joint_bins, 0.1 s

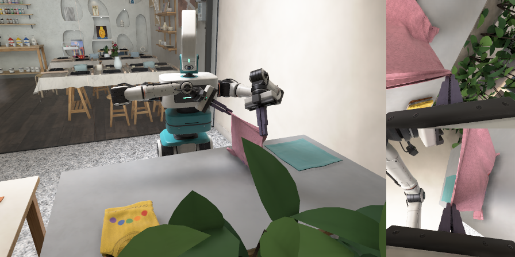R joints 103 29 -85 120 96 -35 91, 353 143 1061, 7 85 -52, 13 -52 -84, 3. L joints 90 38 -61 91 65 -87 172, 640 182 1064, 63 -14 -76, 66 61 44, 3. Torso joints 284. Base. Camera 1498 -323 1478, -90 22 -38, 24 97 0

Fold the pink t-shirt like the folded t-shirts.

127 136 124 133 131 128 121 5 114 119 142 128 117 123 125 3 128 128 128 128
